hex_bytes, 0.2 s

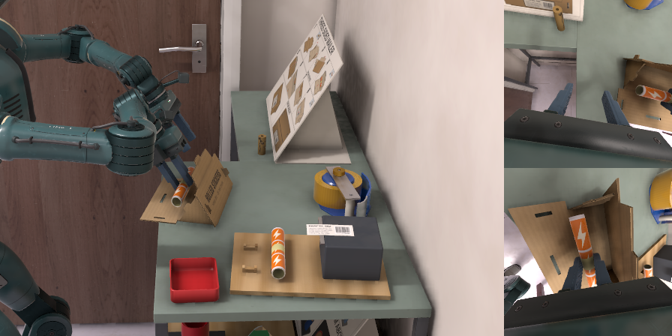R -131 856 1637, 53 84 -8, 83 -54 -13, 21. L -134 839 1825, 58 81 -8, -13 -1 -99, 55. Base. Camera 904, 1 45 90, 100 -3 0

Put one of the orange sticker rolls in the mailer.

80B7F98C58027F5812DA7800800800800800800806800800800
